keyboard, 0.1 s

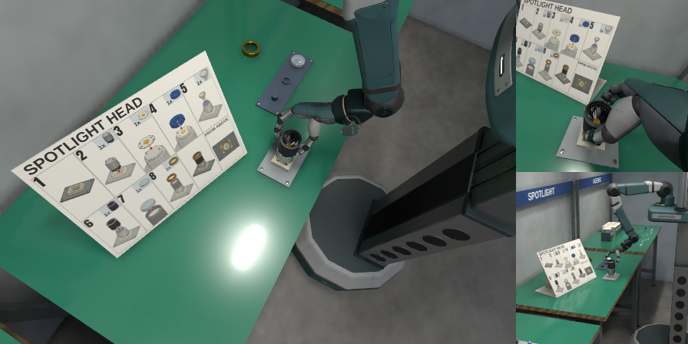R 132 649 370, -34 87 -36, -75 -1 66, 56, tips 14 10 125, 24 81 125, 6 80 125. Camera 757, 7 92 40, 100 -8 0

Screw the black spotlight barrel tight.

> i6 q8 l3 thumb -1 0 0
